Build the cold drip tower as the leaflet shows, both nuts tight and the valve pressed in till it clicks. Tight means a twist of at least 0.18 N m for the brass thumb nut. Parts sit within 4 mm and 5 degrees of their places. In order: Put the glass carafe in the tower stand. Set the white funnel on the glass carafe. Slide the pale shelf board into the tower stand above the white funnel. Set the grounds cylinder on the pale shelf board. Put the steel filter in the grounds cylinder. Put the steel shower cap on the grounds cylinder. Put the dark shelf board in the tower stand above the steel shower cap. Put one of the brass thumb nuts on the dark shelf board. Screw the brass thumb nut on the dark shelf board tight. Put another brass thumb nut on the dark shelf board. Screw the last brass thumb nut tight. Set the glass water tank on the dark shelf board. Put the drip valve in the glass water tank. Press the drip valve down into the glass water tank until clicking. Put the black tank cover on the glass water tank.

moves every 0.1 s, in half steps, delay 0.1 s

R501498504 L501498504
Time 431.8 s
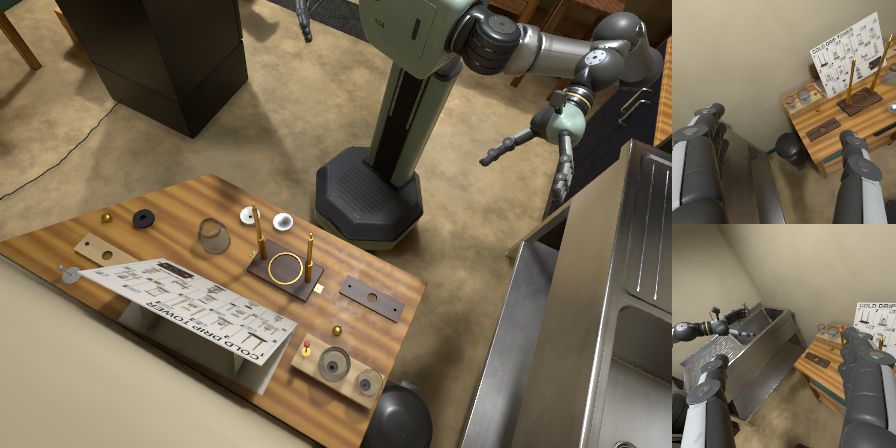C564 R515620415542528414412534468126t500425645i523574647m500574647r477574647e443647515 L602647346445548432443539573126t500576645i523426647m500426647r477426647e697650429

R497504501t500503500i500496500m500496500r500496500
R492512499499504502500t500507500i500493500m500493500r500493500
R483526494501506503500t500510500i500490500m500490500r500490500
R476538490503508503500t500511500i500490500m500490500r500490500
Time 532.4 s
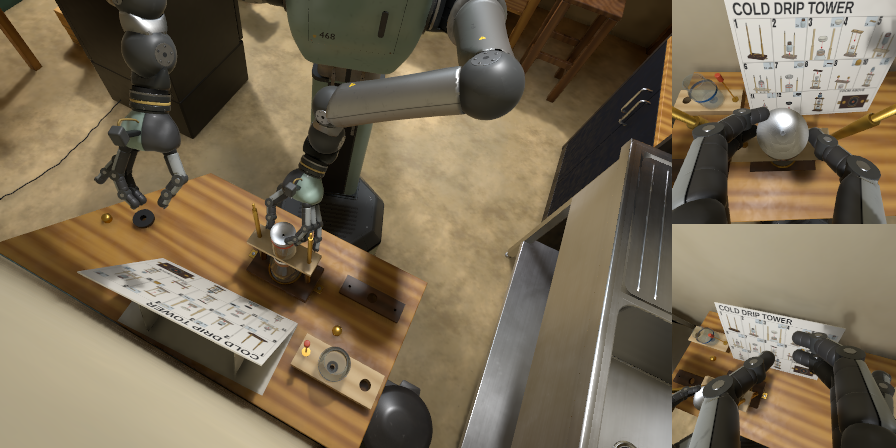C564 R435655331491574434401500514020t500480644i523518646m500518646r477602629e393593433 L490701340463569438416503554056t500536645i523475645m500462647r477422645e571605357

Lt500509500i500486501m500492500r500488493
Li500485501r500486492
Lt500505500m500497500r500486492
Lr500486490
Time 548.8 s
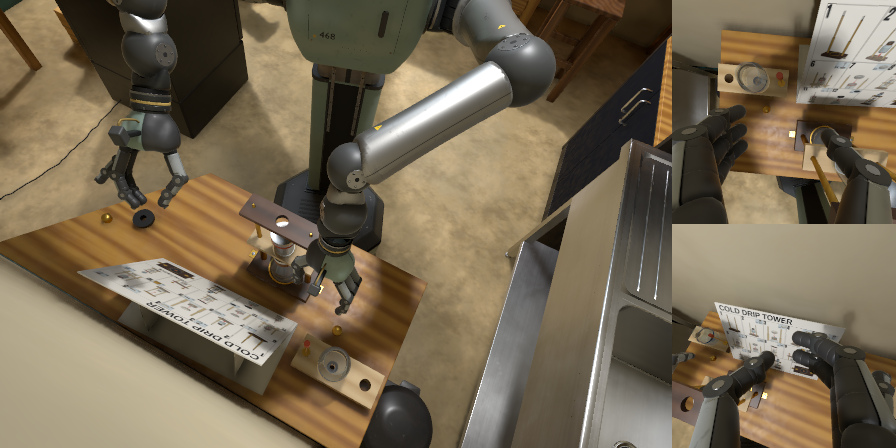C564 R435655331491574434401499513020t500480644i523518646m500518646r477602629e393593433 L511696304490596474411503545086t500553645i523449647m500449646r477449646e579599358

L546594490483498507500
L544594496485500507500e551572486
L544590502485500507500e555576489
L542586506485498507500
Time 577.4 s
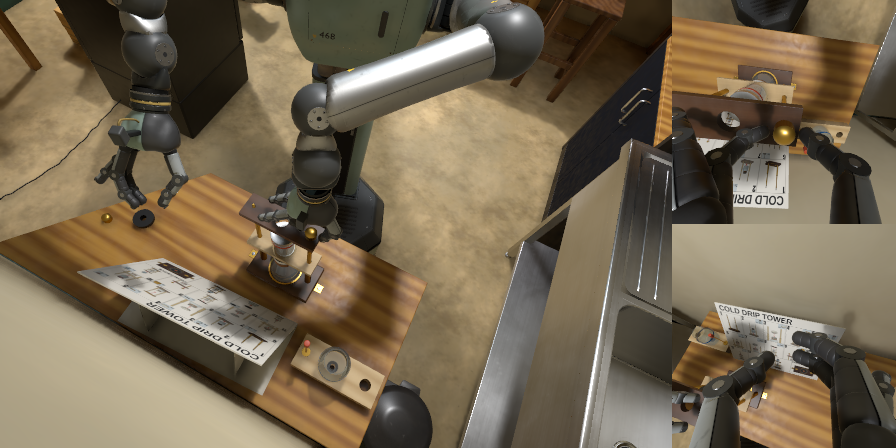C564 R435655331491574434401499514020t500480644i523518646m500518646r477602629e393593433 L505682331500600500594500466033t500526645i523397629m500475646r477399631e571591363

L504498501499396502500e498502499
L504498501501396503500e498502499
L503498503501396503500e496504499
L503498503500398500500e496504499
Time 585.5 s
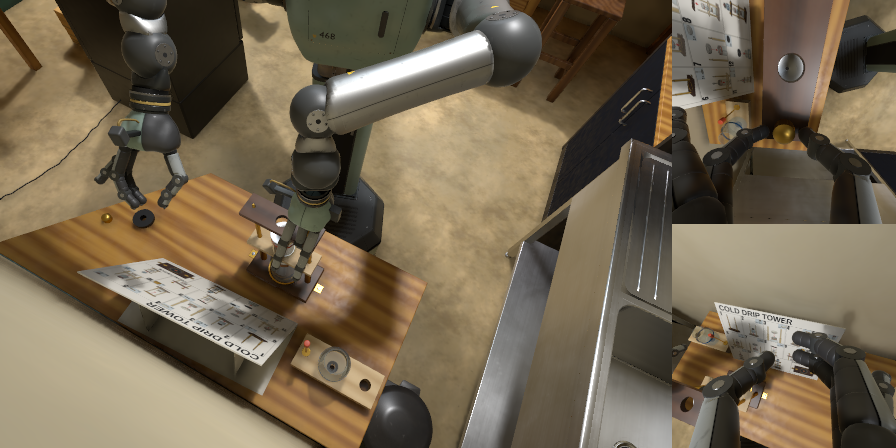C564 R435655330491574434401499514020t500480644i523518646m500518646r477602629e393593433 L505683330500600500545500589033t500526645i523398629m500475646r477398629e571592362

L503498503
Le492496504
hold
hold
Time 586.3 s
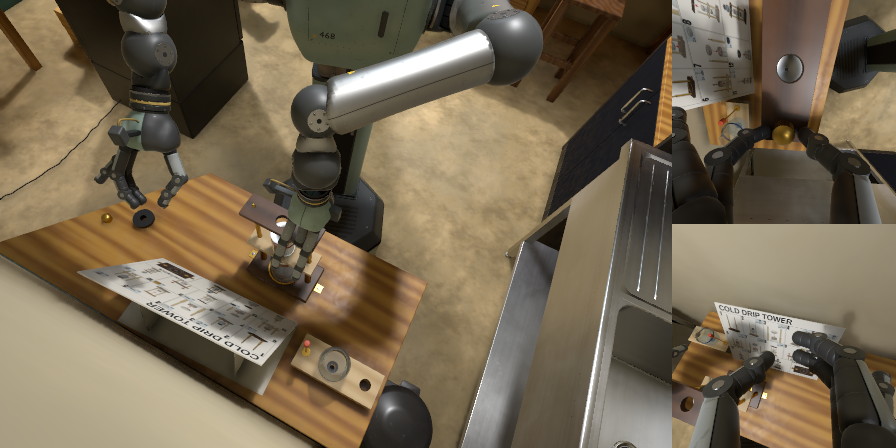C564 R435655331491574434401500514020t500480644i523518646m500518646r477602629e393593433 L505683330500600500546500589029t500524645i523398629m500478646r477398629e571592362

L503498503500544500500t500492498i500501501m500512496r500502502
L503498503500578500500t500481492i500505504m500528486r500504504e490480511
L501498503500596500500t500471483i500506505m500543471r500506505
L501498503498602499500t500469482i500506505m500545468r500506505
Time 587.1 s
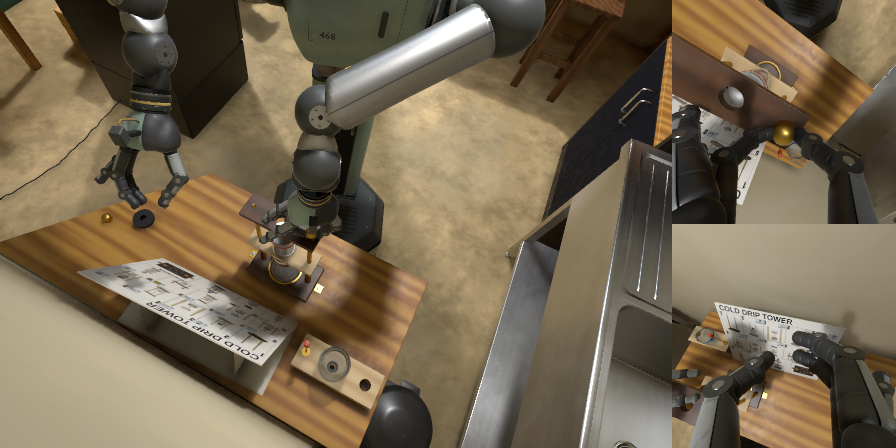C564 R435655331491574434401499513020t500480644i523518646m500518646r477602629e393593433 L505683330500600500599500490017t500518644i523408637m500483645r477407637e568584367

L501494504498604499500i500507504e480474523
L501494504498604499500i500507504r500504502e483480518
L501494504498604499500i500507504r500504502e489492507
L501494503500604500500i500507503r500504502e493500502
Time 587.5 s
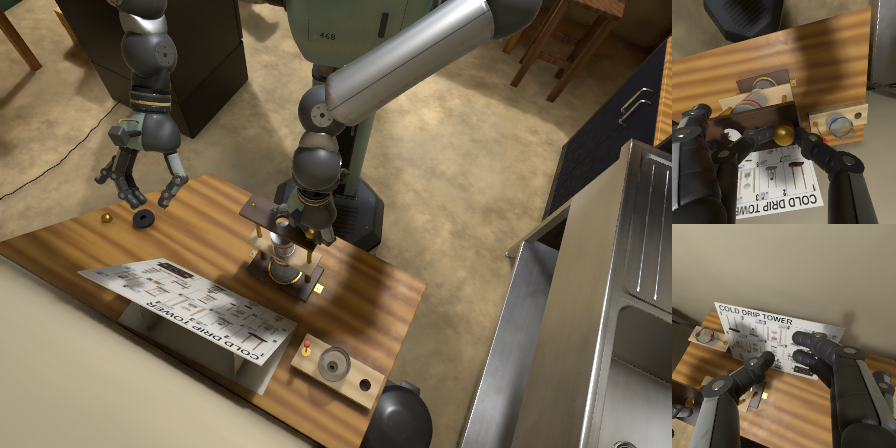C564 R435655330491574434401499514020t500480644i523518646m500518646r477602629e393593433 L505683330500600500563500422017t500518644i523416642m500484645r477413641e566579370

L501494503498602499500t500468482r500505502e496504501
L501494504498602499500
L501494504498604499500i500501501r500505502e493498502
L501494504498604499500r500504502e497504497
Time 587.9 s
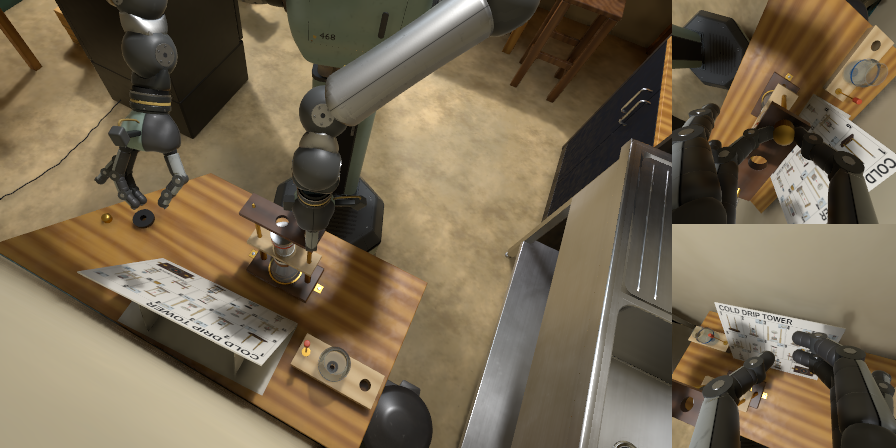C564 R435655330491574434401499514020t500480644i523518646m500518646r477602629e393593433 L505683330500600500490500400017t500518644i523422645m500483645r477419643e565579371

L501494503498602499500e499506497
L501494504498604499500e496502501
L501494504497604501500e497500501
L501494503499602502500e499502497
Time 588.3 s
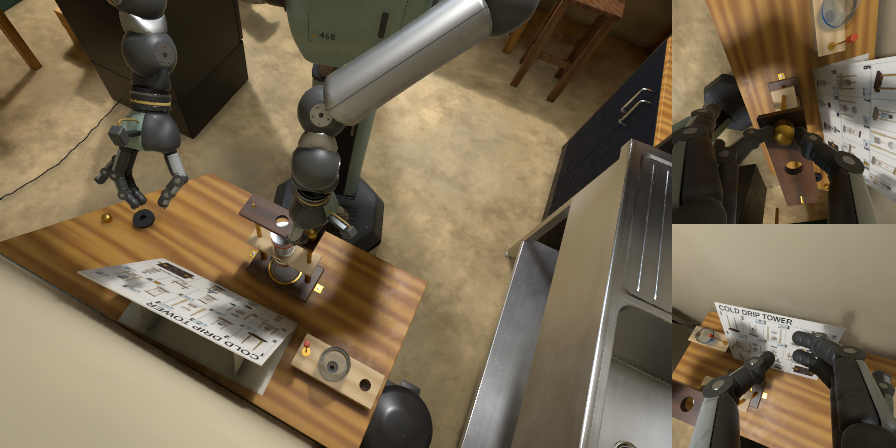C564 R435655330491574434401499514020t500480644i523518646m500518646r477602629e393593433 L505683330500600500422500437017t500518644i523422645m500483645r477422645e565579371

L501494503500602500500e499504497
L501494503498604499500e498502499
L501494503497604501500e500502500
L501494503499604502500e501502498
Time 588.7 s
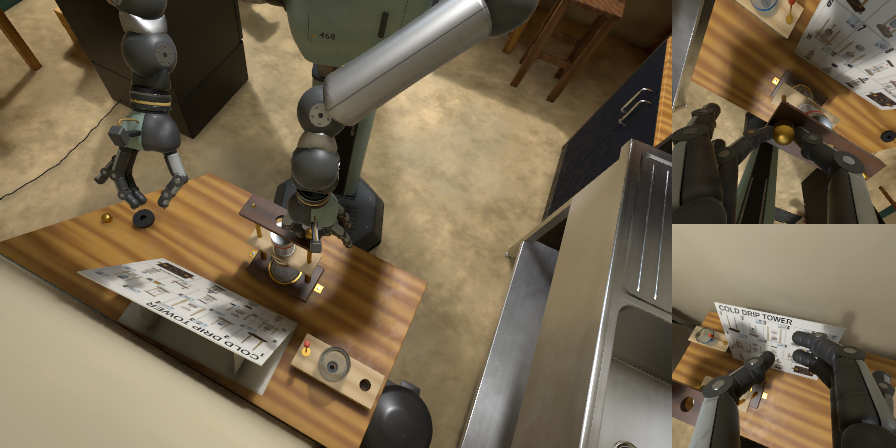C564 R435655331491574434401499514020t500480644i523518646m500518646r477602629e393593433 L505683330501600500400501510017t500518644i523422645m500483645r477422645e565579371

L501494503499602502500e497500501
L501494503499604502500e497498503
L501494503498604499500
L501494503498596499500
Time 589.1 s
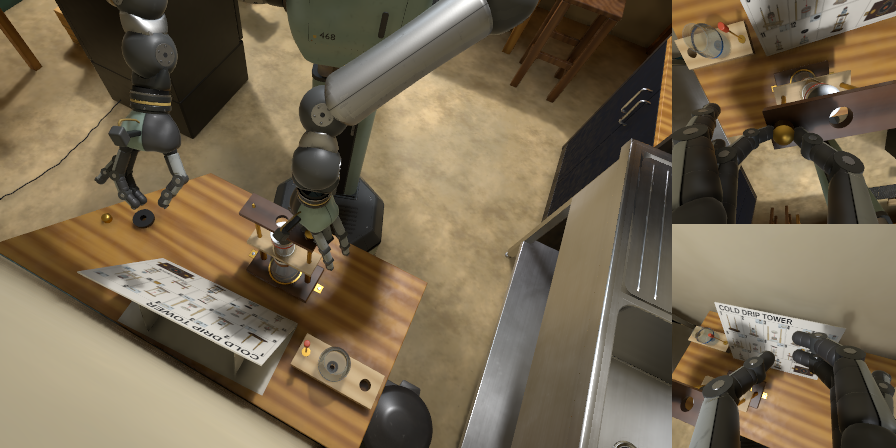C564 R435655331491574434401499514020t500480644i523518646m500518646r477602629e393593433 L505683330500600500436500577017t500518644i523422645m500483645r477422645e565578372

L501494503500560500500
hold
L501494503501502503500
hold
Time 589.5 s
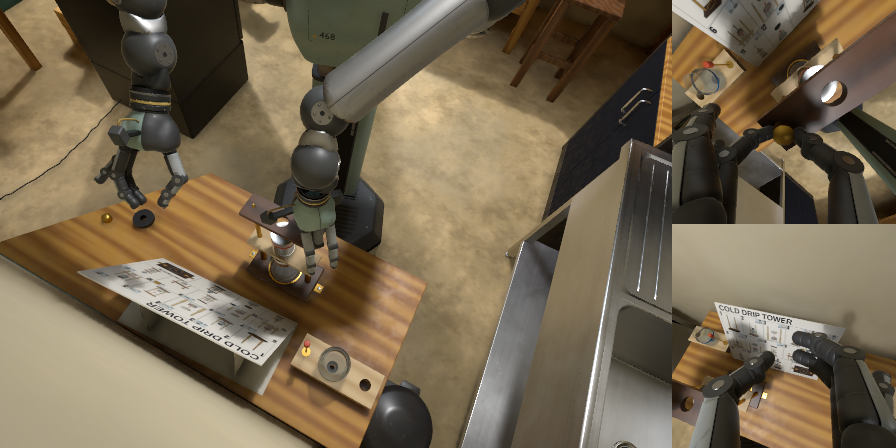C564 R435655331491574434401499514020t500480644i523518646m500518646r477602629e393593433 L505683330501600499468501595017t500518644i523422645m500483646r477422645e563576374

hold
Lt500475487m500537479
L501494503500498500500t500491497m500514495
L501494503500496500500t500501500m500500501
L501496503500488500500m500499500
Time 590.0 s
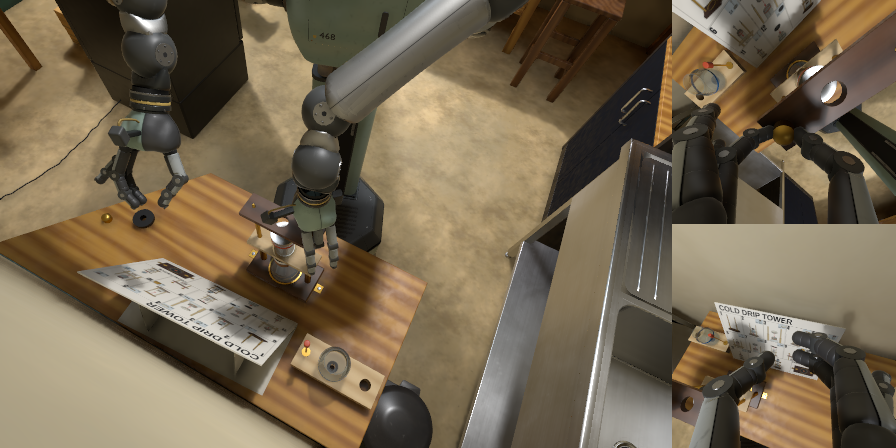C564 R435655331491574434401499514020t500480644i523518646m500518646r477602629e393593433 L505683330500600499468501595018t500518644i523422645m500483646r477422645e563576374

L501496503502456501500
L503498503501420503500t500500499m500501499
L506500502501402503500t500503500m500500499
L506500502502398501500t500506500i500492496m500497499r500492496
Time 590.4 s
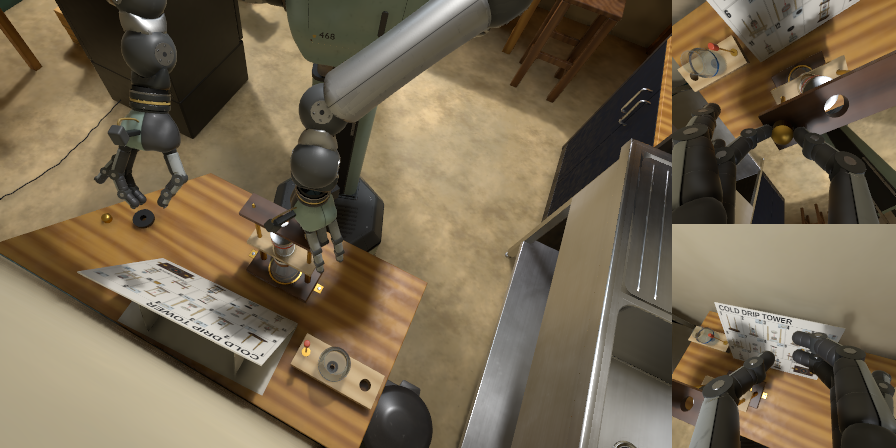C564 R435655331491574434401500514020t500480644i523518646m500518646r477602629e393593433 L505683330500600500439500580023t500520644i523422645m500479647r477422645e565577372

L505500504502398501500t500507500i500486492m500496499r500485491
L503498503500396500500t500504500i500482489m500496500r500484490
L501498503500398500500i500484489m500498501r500485490
L503500503500398500500i500489491r500488492
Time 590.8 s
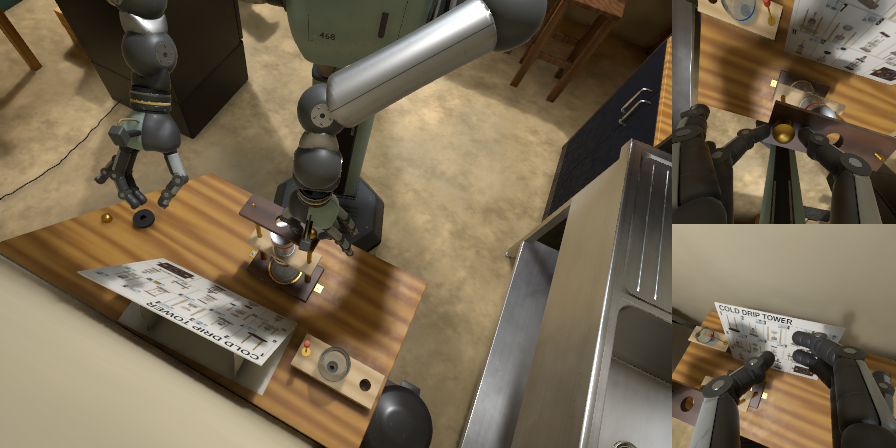C564 R435655331491574434401499514020t500480644i523518646m500518646r477602629e393593433 L505683330499600500401499514032t500526644i523410639m500476646r477410638e569583367

L504500501500398500500i500493494r500492494
L504498501502398501500t500500501
L503498503502396501500
L503500503500396500500r500499499e496516492
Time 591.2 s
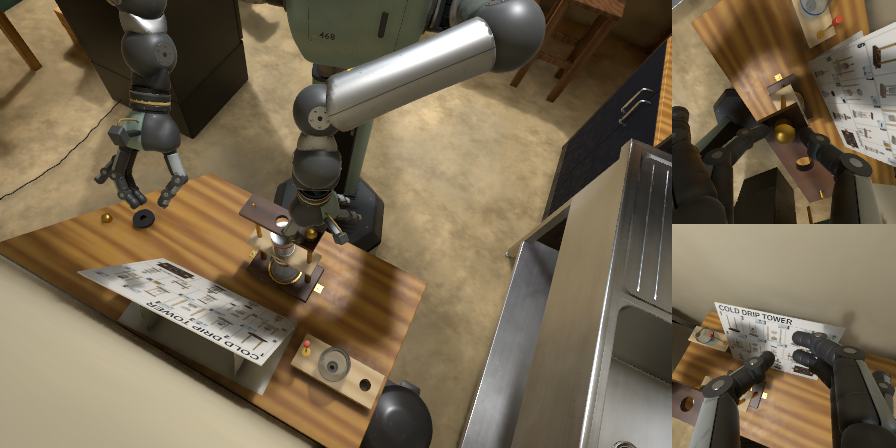C564 R435655331491574434401500514020t500480644i523518646m500518646r477602629e393593433 L505683330500600500419499441033t500526644i523399630m500475647r477399630e571589364

L503500503500398500500e494506498
L501498503500396500500e493500502
L501498503500398500500e494502500
L504498501500398500500e496502501
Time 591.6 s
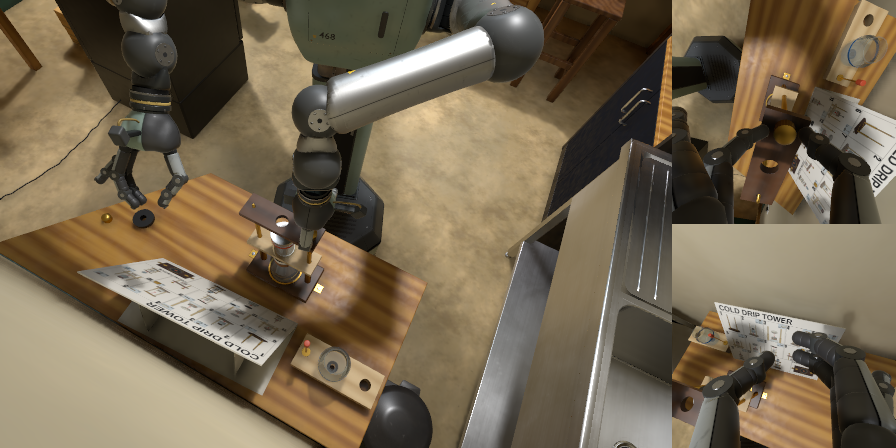C564 R435655331491574434401499514020t500480644i523518646m500518646r477602629e393593433 L505683331500600500485500401033t500526645i523398630m500475647r477398629e571591363

L504498501501398503500e496500501
L503498503501396503500e496502499
L503498503500398500500e494500500
L503498503500396500500e494504500
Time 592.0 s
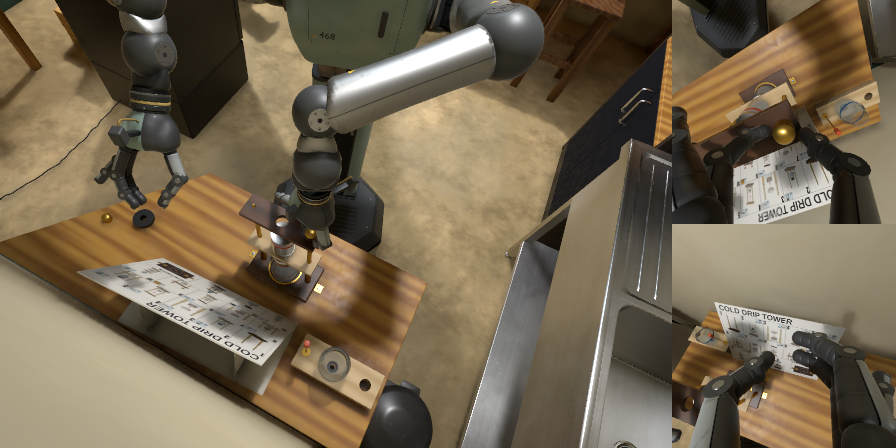C564 R435655331491574434401499514020t500480644i523518646m500518646r477602629e393593433 L505683330500600500559500419033t500526645i523398630m500475647r477398629e571591363

L501498503499398502500e496502501
L501500503499398502500e497506497
L504498501502396501500e496504499
L504498501502398501500e496502501
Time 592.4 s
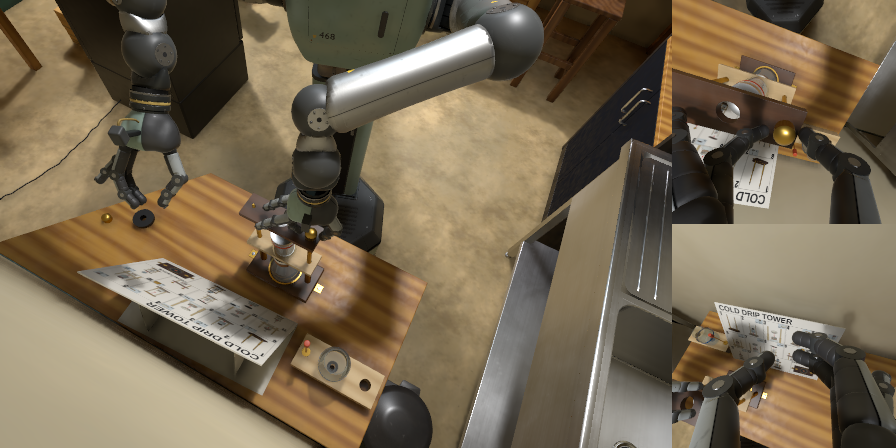C564 R435655331491574434401500514020t500480644i523518646m500518646r477602629e393593433 L505683331500600499599500484033t500526645i523398630m500475647r477398629e571591363

L503498503500398500500e496504499
L503498503500396500500e496500501
L503498503499396502500
L501498503499404502500e499510496
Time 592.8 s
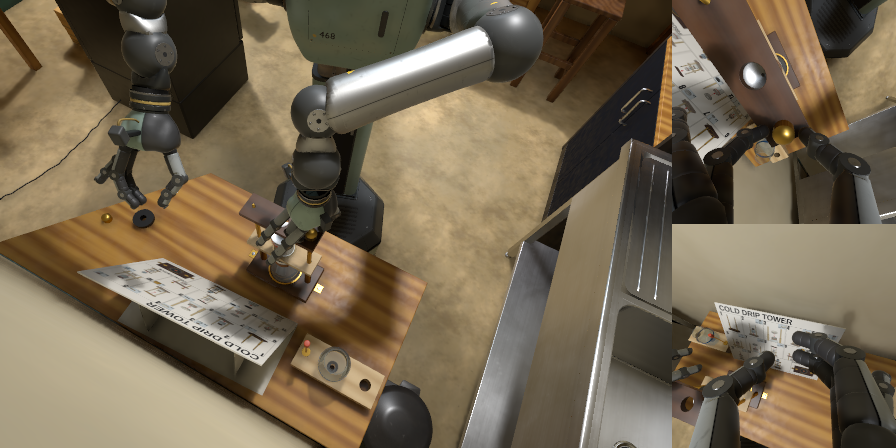C564 R435655331491574434401499514020t500480644i523518646m500518646r477602629e393593433 L505683330500600500587500550033t500526645i523398630m500475647r477398629e571591363

L504500501500440500500
L504498501500480500500
hold
hold
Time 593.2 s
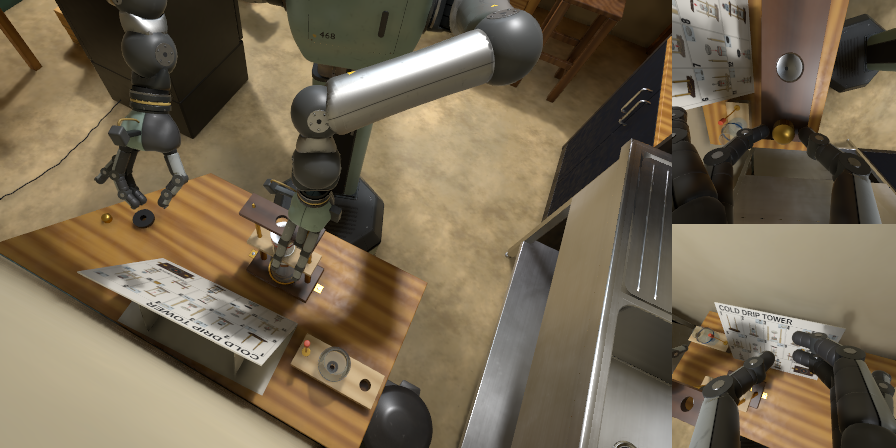C564 R435655331491574434401499514020t500480644i523518646m500518646r477602629e393593433 L505683330500600500546500589033t500526645i523398630m500475647r477398629e571592362

L503498503500502500500t500497500m500502500
Lt500494500m500506500
L501498503500504500500t500491500m500509500
L501498503500510500500t500494500m500506500
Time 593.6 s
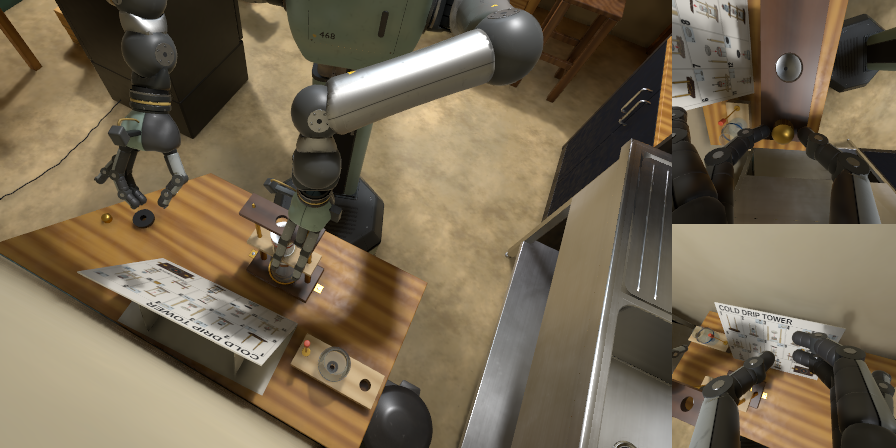C564 R435655331491574434401499514020t500480644i523518646m500518646r477602629e393593433 L505683330500600500547500588029t500524645i523398630m500477647r477398629e571592362

L501498503500542500500t500494500m500501500
L503498503500576500500t500493497m500511496r500501501e492480512
L503498503500594500500t500480491i500504504m500531485r500505504
L501498503500600500500t500470483i500506505m500546470r500506505
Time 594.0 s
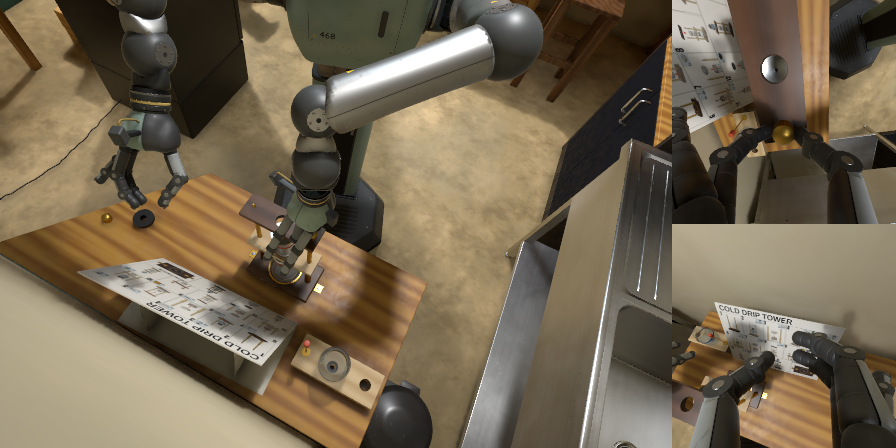C564 R435655331491574434401499514020t500480644i523518646m500518646r477602629e393593433 L505683331500600500572500570022t500519646i523398630m500480647r477398629e570590363

L501496503499602502500t500468481m500548466r500506505e488476515
L501496503497600501500t500467481i500506505m500547467r500506505
L501496503498602499500i500507505r500506505
L501494503498602499500r500507505e478476520
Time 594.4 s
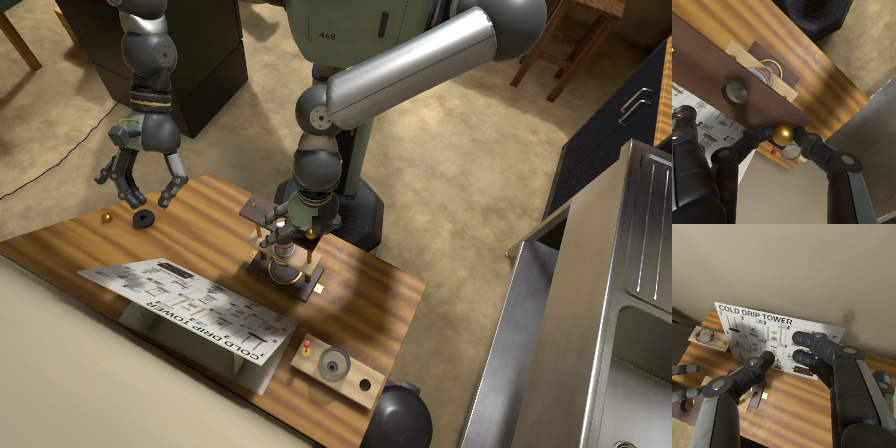C564 R435655330491574434401499514020t500480644i523518646m500518646r477602629e393593433 L505683331499600500600501501017t500518645i523404635m500483646r477404635e569584366

L499494502500600500500i500507504r500507504
L499494502500600500500t500467481i500507504r500504503
L499494504498602499500i500507504r500505503e486490510
L499494504498602499500i500507504r500505503e493500502
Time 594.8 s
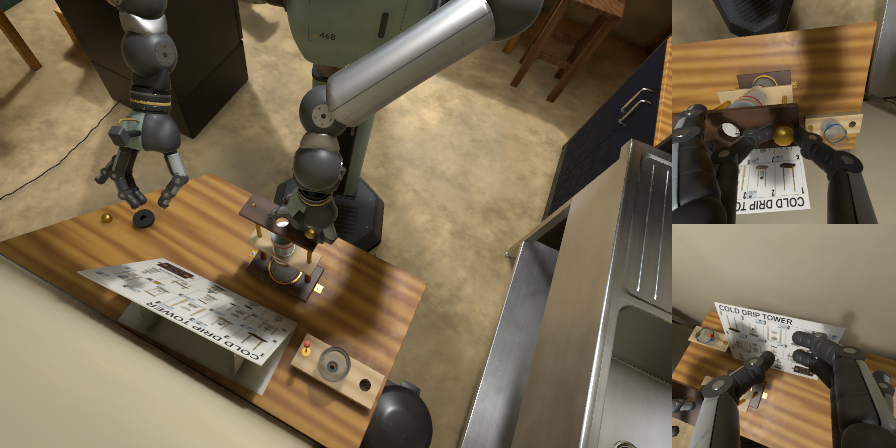C564 R435655330491574434401499514020t500480644i523518646m500518646r477602629e393593433 L506683330500600500573501432017t500518645i523412640m500483646r477412640e566579370

L499494504498600499500i500506503r500502501e494504498
L499494504498600499500r500502501e496502499
L499494504498600499500e496502501
L500494506498600499500i500503501r500502501e496504499
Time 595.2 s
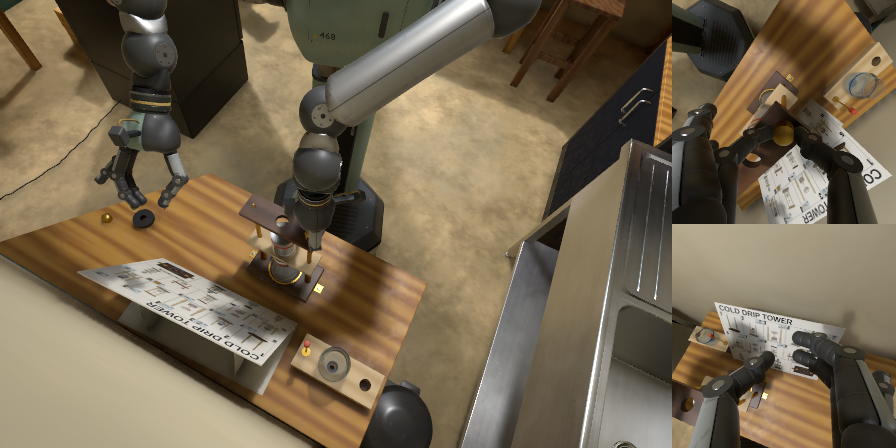C564 R435655330491574434401499514020t500480644i523518646m500518646r477602629e393593433 L506683330500600500505500400017t500518645i523420644m500483646r477415642e566579371

L500494506498602499500
L500494506500602500500e495500502
L500494506499600502500r500502501e499506496
L500494506497600501500e501504496
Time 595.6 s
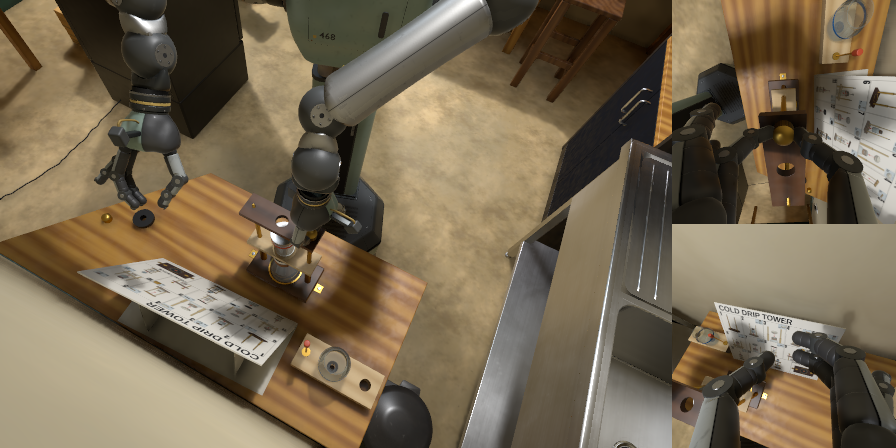C564 R435655330491574434401500514020t500480644i523518646m500518646r477602629e393593433 L505683330500600500434500425017t500518645i523422645m500483646r477417643e565578371

L500494506497602501500e496502499
L500494506500594500500e496504499
L500494506500558500500
hold
